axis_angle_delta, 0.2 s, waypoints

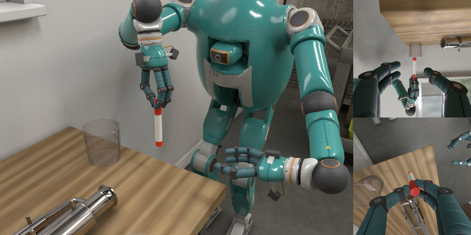R 612 7 231, 11 18 -98, 26 95 20, 7, tips 0 -11 144, 12 13 147, -12 13 147. L 610 212 120, 1 -98 -20, 100 -1 9, 48, tips 0 33 145, 12 -32 146, -12 -32 146. Camera 1222 442 570, -76 -46 -46, -53 85 1

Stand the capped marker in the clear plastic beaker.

right position: 1.0 -5.5 1.7; rotation: -0.14 0.20 0.97 7.8; gripper: 0.0; thumb: 0.0 1.3 -0.6; index: 0.0 -1.1 -0.4; middle: 0.0 -1.1 -0.4
left position: -0.1 0.1 0.0; rotation: 0.18 0.75 -0.64 0.1; thumb: 0.0 0.0 0.0; index: 0.0 0.0 0.0; middle: 0.0 0.0 0.0
